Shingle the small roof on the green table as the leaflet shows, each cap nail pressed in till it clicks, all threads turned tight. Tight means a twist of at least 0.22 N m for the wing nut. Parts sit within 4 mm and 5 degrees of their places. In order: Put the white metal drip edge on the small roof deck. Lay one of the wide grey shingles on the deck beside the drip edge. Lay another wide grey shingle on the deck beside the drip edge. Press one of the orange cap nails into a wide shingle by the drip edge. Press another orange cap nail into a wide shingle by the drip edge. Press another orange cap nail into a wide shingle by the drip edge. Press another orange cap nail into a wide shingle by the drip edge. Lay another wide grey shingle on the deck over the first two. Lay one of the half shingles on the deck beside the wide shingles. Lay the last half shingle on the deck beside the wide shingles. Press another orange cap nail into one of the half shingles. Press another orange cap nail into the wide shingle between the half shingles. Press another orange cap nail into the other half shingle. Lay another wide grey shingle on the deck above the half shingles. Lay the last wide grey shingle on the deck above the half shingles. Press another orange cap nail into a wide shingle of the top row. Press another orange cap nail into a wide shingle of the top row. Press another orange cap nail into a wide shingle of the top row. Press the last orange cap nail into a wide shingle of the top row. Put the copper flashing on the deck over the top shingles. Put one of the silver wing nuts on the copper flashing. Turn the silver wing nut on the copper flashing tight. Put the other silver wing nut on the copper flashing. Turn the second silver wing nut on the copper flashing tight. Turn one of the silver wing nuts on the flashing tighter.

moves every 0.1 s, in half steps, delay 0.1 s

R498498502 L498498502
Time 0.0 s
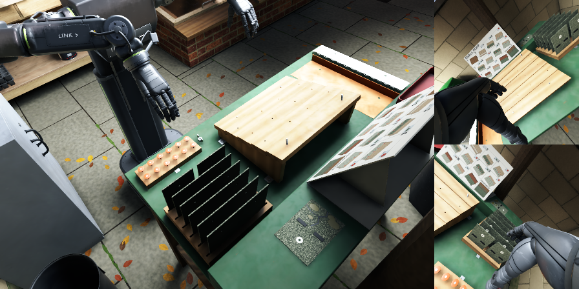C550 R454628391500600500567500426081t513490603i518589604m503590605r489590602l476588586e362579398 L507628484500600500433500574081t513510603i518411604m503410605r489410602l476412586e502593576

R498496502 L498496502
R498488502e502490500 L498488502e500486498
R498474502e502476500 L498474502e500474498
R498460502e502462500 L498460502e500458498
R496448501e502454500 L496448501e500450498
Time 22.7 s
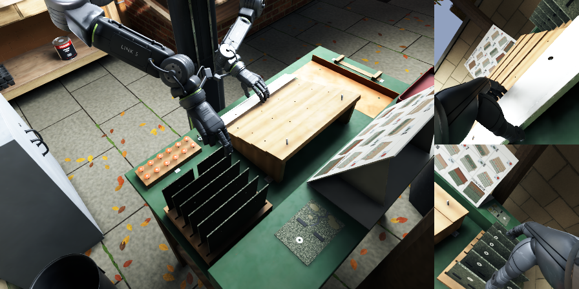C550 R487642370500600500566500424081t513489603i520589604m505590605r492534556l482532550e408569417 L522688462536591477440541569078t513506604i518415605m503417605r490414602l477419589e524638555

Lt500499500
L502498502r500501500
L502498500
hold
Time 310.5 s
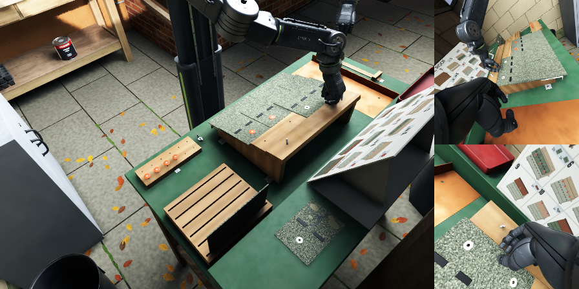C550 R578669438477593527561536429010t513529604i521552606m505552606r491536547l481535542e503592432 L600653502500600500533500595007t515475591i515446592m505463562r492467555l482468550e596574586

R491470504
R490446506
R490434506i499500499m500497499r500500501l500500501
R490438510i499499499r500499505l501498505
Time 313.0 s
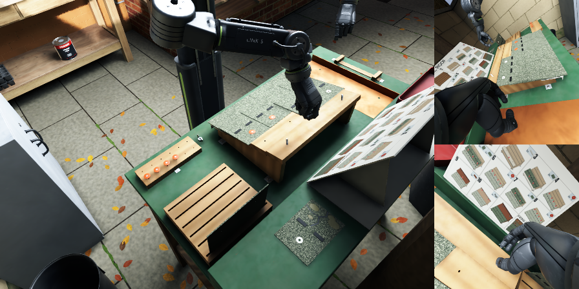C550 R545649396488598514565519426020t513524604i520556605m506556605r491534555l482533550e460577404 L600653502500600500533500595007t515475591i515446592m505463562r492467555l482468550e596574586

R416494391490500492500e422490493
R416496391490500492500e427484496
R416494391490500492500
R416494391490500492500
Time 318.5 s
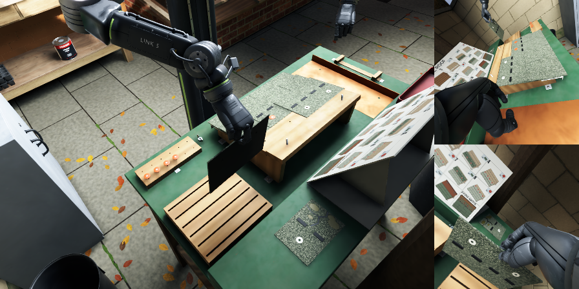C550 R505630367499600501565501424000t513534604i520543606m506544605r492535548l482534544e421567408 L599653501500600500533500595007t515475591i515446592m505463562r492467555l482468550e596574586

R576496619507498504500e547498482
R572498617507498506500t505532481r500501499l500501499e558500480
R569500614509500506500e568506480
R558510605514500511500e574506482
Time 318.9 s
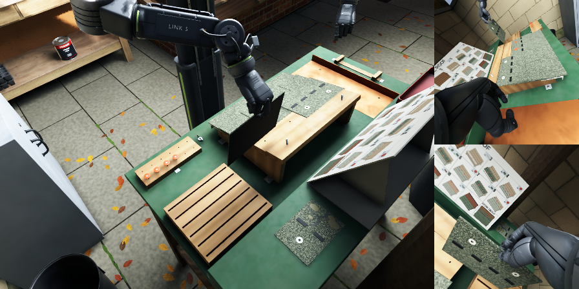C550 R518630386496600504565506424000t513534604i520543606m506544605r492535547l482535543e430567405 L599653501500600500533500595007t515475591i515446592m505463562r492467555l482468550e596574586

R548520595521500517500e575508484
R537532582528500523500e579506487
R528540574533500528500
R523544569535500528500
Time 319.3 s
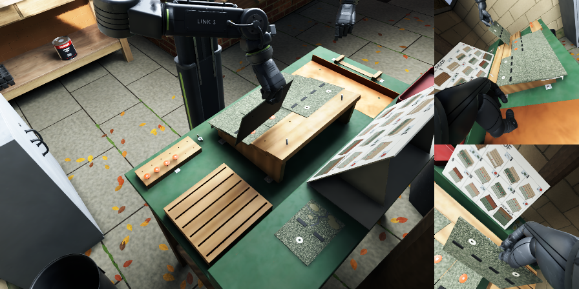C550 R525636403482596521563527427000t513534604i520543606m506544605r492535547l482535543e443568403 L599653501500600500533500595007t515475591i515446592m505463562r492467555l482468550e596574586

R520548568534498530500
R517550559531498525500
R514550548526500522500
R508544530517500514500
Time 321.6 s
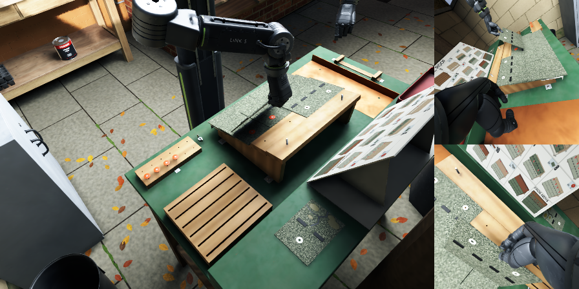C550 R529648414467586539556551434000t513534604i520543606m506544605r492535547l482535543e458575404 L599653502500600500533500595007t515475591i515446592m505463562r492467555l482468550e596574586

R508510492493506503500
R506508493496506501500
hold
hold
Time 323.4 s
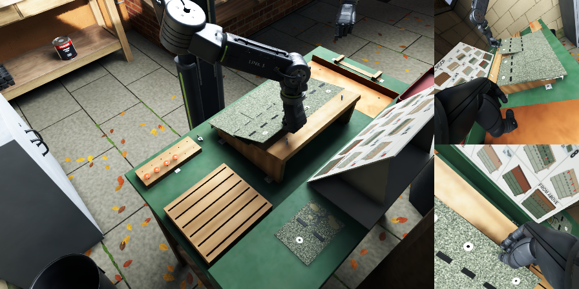C550 R539667402466586537552550431000t513532604i521545606m505546606r492536547l482535543e473585409 L600653502500600500533500595007t515475591i515446592m505463562r492467555l482468550e596574586

R501514494t500502499i499497499m500499499r500499500l501500500
R498506498t500499500i500499500m500500499r500500499l500500499
Ri500500499m500501499
Rt500498500i500501499m500501499
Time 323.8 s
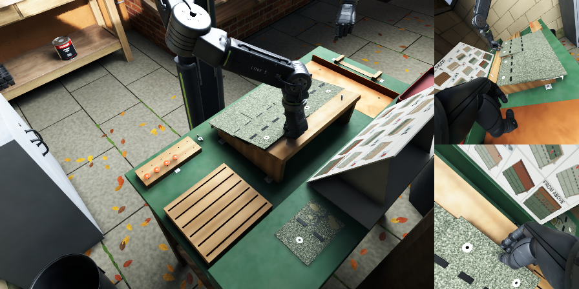C550 R540669401467587537552550431003t513531604i522547607m505547606r492536547l482535543e474586410 L600653502500600500533500595007t515475591i515446592m505463562r492467555l482468550e596574586

Rt500497500i500503500m500502500
Rt500496500i499502500m499502500
Rm499502500
Rt500499500
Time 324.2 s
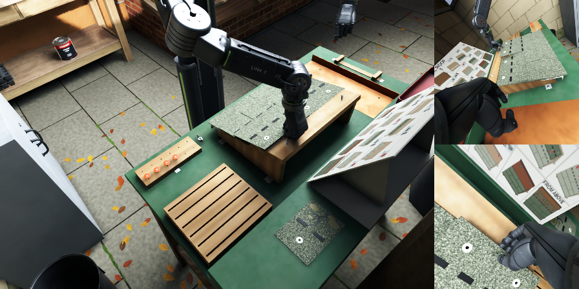C550 R540669401467587537553549431008t513528604i521549606m505549606r492536547l481535542e473586410 L600653502500600500533500595007t515475591i515446592m505463562r492467555l482468550e596574586

R496500501495498495500t500501500
R496500501490496488500t500502500m500502500
R496498499486494482500
R498498498486492480500
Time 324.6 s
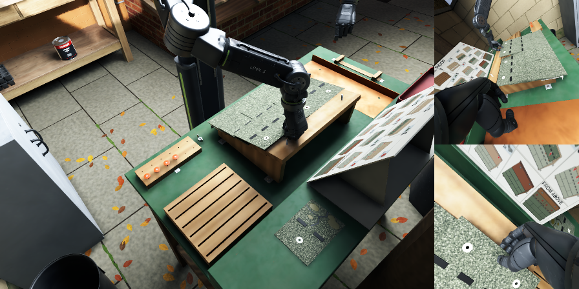C550 R540669401471590532556543430008t513529604i521549606m504550605r492536547l481535542e471586409 L600653502500600500533500595007t515475591i515446592m505463562r492467555l482468550e596574586

R502496492489494485500
R506496491494496490500
R503496495m500499500
R495500505i500502499m501499500r500499503l501499503
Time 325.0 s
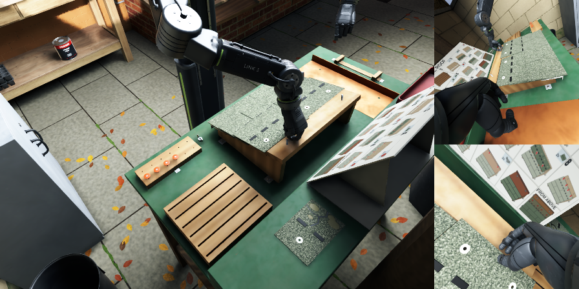C550 R541669399476593527561536429008t513529604i521549606m504551605r492536547l481535542e468586408 L599653502500600500533500595007t515475591i515446592m505463562r492467555l482468550e596574586

R487502513t500499500i500501499
R482504518r500498506l501498505
R482504518i499500500l500499503
R484504515l500500503
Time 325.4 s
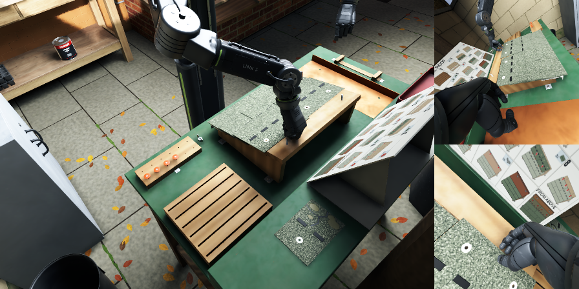C550 R539669402477593527561535429009t513529604i520550605m505550606r492534552l482533547e466586408 L599653502500600500533500595007t515475591i515446592m505463562r492467555l482468550e596574586

R487504511r500500502l500500501
R490502508l500500501
R492498506r500500502l500500501e500494498
R495490505
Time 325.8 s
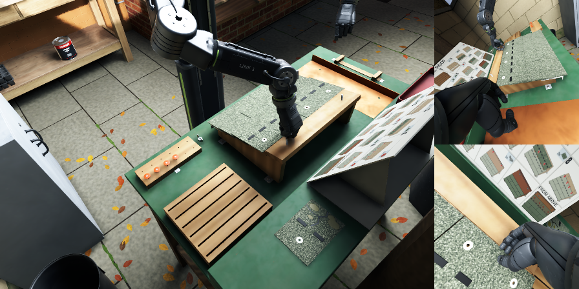C550 R538670403477593527561536429009t513528604i520550605m505550605r492534554l482533548e465586407 L600653502500600500533500595007t515475591i515446592m505463562r492467555l482468550e596574586

R495466505l501500501
R492444506
R490434508
R490440508
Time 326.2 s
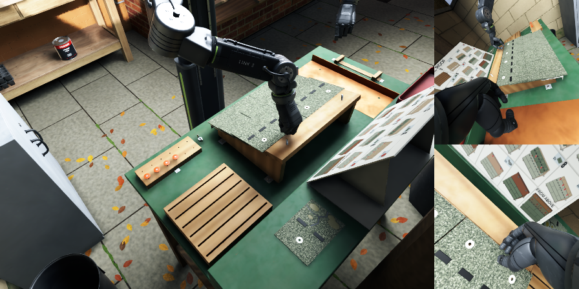C550 R537664404477594527561535429009t513528604i520550605m505550605r492534555l482533549e463582406 L600653502500600500533500595007t515475591i515446592m505463562r492467555l482468550e596574586

R492460506
hold
hold
hold
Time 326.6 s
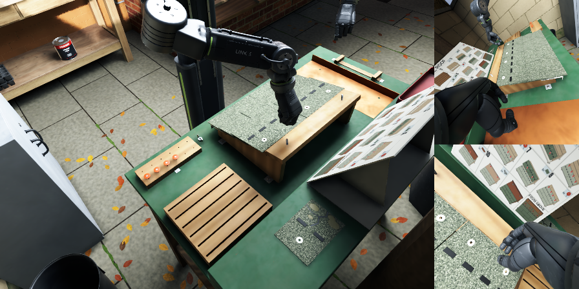C550 R536658405477593527561535429009t513528604i520550605m505550605r492534555l483533549e461580405 L599653502500600500533500595007t515475591i515446592m505463562r492467555l482468550e596574586

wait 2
R496498501t500499501i501502501
Rt500491502i500511502m499494495
Rt499477502i497525502m499485479
Rt500467500i495532499m500487466
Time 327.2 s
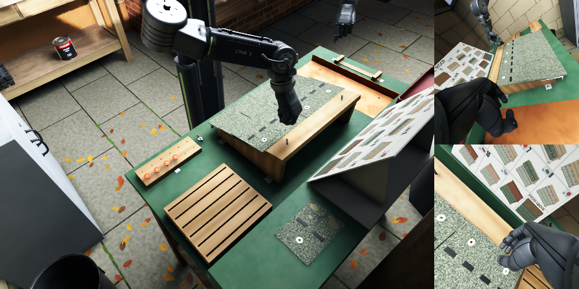C550 R536657405477593527561536429015t513524606i520556607m505547603r492534555l483533549e461580405 L599653502500600500533500595007t515475591i515446592m505463562r492467555l482468550e596574586

Rt500469497i495528496m501493465
Ri495516496m501500479
Rm500500492
Rm500501496
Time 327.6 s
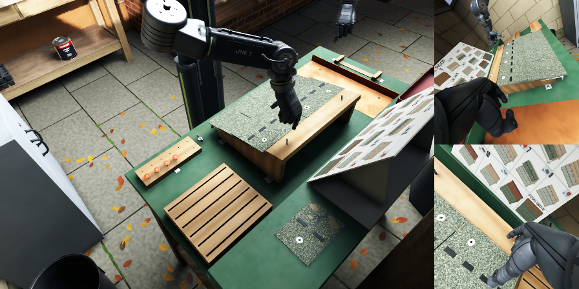C550 R536657405477593527561536429059t512491604i514588604m505536565r492534555l483533549e461580405 L600653502500600500533500595007t515475591i515446592m505463562r492467555l482468550e596574586

hold
R490502500500502500500t501508501i500495502
R475506501498504498500t501512497i500490499
R449512499495510497500t500515491i500489496
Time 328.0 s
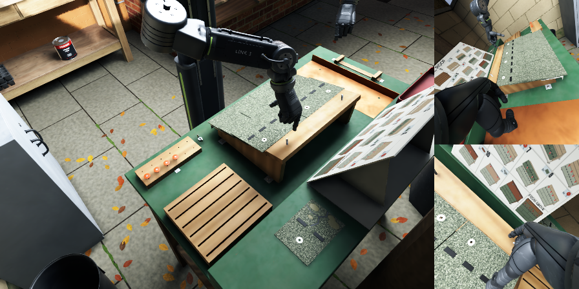C550 R535658405477594527561535429052t513496604i513584605m505537562r492534555l483533549e460580405 L600653502500600500533500595007t515475591i515446592m505463562r492467555l482468550e596574586

R416520498491516496500t500512487i500489490e433498495
R390528496487520493500t500510489i500489487
R374534494485522493500t500511494i500490491
R366536495483524492500t501511498i501490496
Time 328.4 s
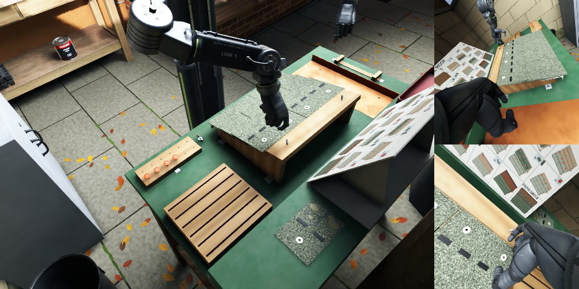C550 R522661404482596523555529422031t513510592i513570594m505537562r492534555l483533549e446580404 L600653502500600500533500595007t515475591i515446592m505463562r492467555l482468550e596574586

R364536496483524492500t500505500i500497499
R364536496483526492500t500502499i500497499m500500499r500500499l500500499
R366536496485526493500t499498500i500498500m500499500r499500500l500500501
R366538496485526493500t500500499i500495500
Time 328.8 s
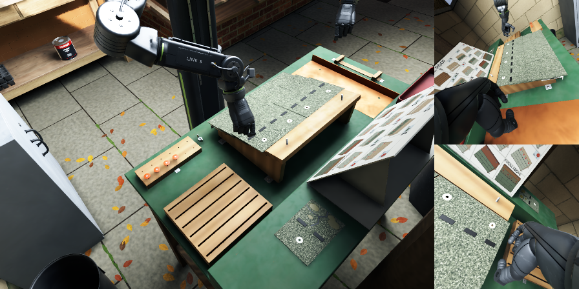C550 R500668402490598516544519412021t513517591i513564591m505537562r492534555l483533549e426582409 L599653502500600500533500595007t515475591i515446592m505463562r492467555l482468550e596574586

R366538496485524493500t501502500m500500501r500500501e412492536
R364538496483524494500i500499500e420490537
R366538496483524494500t500502500i500497499m500500499r500500499l500500499e428488537
R366540496485524495500i500499500m501500500r500500499l500499500e436490537
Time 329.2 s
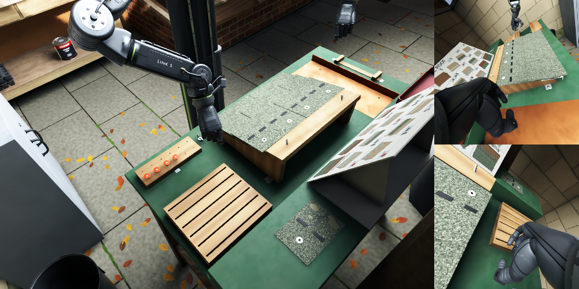C550 R475675401496600507530508405017t514518590i514560591m505537562r492534556l482533550e412580415 L599653501500600500533500595007t515475591i515446592m505463562r492467555l482468550e596574586

R367542497487522493500i500498500m500500499e445486533
R378548497491516496500t500503499i500497499m500500498r500500498l500500498
R392554496495510497500t500501500i500501500m499500501r500500501l500501500
R418552498496504499500m500500501r500500501l500500501
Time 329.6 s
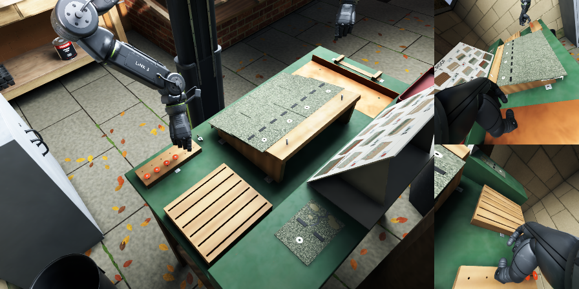C550 R456682400500600501520501402014t514520590i514557591m505537561r492534554l482533549e404579420 L599653502500600500533500595007t515475591i515446592m505463562r492467555l482468550e596574586

R447542498l500500501
R471528500
hold
hold
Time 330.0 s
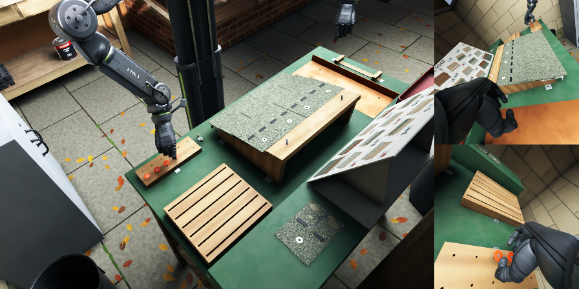C550 R447689399500600500519500402015t514520590i514559591m505537562r492534555l482533550e404581421 L599653501500600500533500595007t515475591i515446592m505463562r492467555l482468550e596574586

hold
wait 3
R502500500
hold
hold
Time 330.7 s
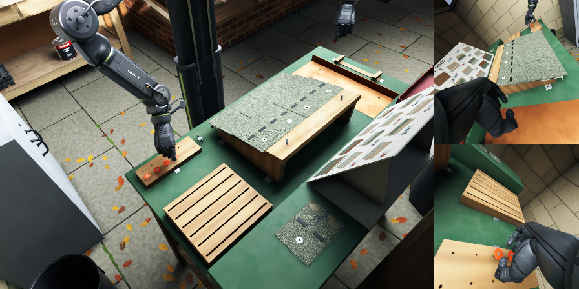C550 R447689399500600500519500402015t514520590i514559591m505537562r492534555l482533550e404581420 L599653501500600500533500595007t515475591i515446592m505463562r492467555l482468550e596574586

hold
hold
R500506502
R500512502
R500522502
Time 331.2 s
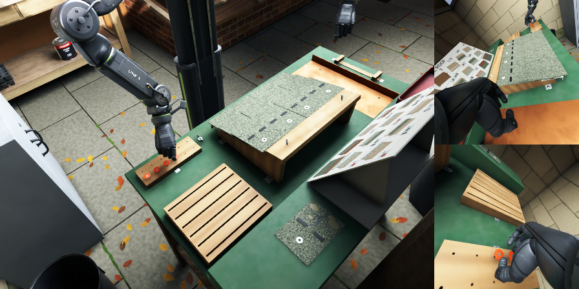C550 R447690399500600500519500402015t514520590i514559591m505537562r492534555l482533550e405582420 L599653501500600500533500595007t515475591i515446592m505463562r492467555l482468550e596574586

R498528500
R500526500
R498518502
R500508502
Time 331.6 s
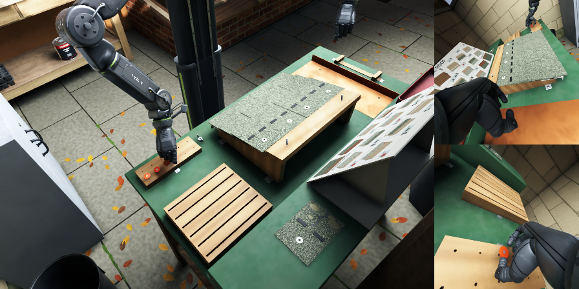C550 R448695399500600500519500402015t514520590i514559591m505537562r492534555l482533550e407585420 L599653501500600500533500595007t515475591i515446592m505463562r492467555l482468550e596574586

hold
hold
Rt501502500i500498500
Rt501505500i501495500
hold
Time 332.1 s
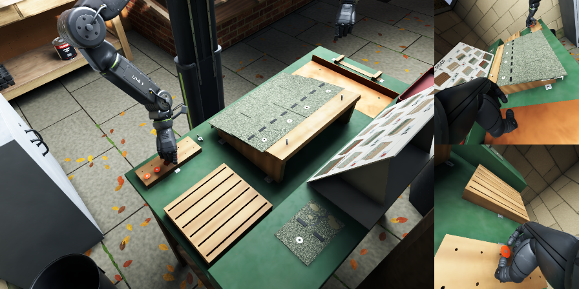C550 R447695399500600500519500402013t514522590i514557591m505537562r492534555l482533550e407585420 L599653501500600500533500595007t515475591i515446592m505463562r492467555l482468550e596574586

Ri500495500
Ri500496500
Rt500498500i500499500
Rt500501499i501497499m500500498r500500498l501500498
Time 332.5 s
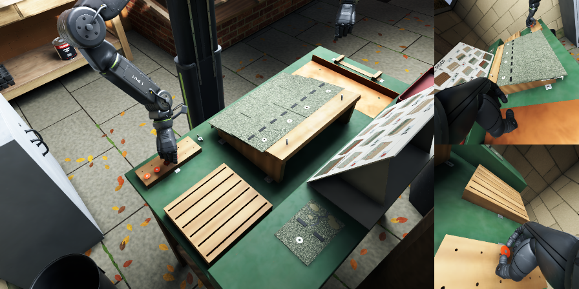C550 R447695399500600500519500402009t515523591i515554592m505537562r492534555l482533550e407585420 L599653501500600500533500595007t515475591i515446592m505463562r492467555l482468550e596574586

Rm500500497
Rt500504499i500496499r500500497
R500498502i500496499m500500497l500500498
R498492502m500500497r500500498
